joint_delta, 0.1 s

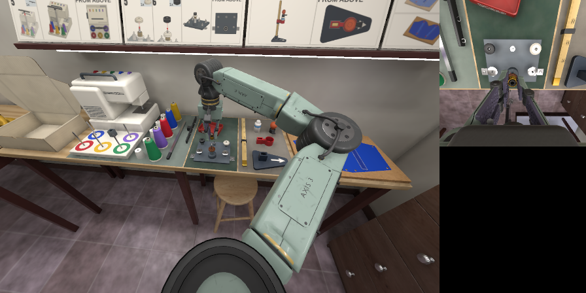R joints 44 105 -78 99 -73 100 -120, 715 64 120, 0 0 -100, -4 -100 0, 16. Torso joints 560. Camera 238 5 513, 72 4 -69, 6 -100 0

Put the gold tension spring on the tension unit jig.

R475489477448474492467485
